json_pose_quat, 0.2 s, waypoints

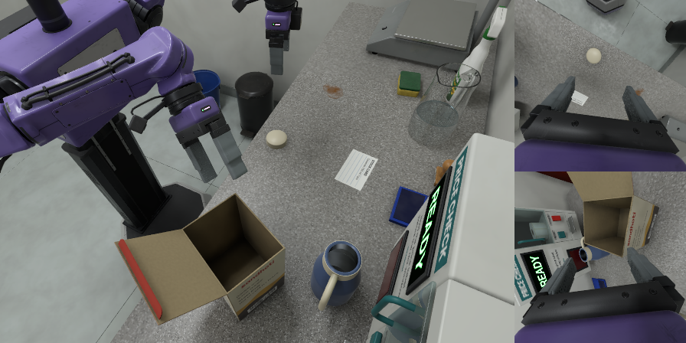R 607 -164 282, 61 -34 -72, -74 8 -66, 94. L 549 199 274, 0 0 -100, -28 96 0, 88. Camera 838 -411 718, -32 51 -80, 88 47 -6
{"right": {"position": [0.607, -0.164, 0.282], "rotation": [0.140, -0.584, 0.721, -0.346], "gripper": 0.094}, "left": {"position": [0.549, 0.199, 0.274], "rotation": [0.000, 0.141, -0.990, 0.000], "gripper": 0.088}}

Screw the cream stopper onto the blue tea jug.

{"right": {"position": [0.693, -0.143, 0.278], "rotation": [0.081, -0.687, 0.536, -0.484]}, "left": {"position": [0.549, 0.183, 0.221], "rotation": [0.000, 0.413, -0.911, 0.000]}}
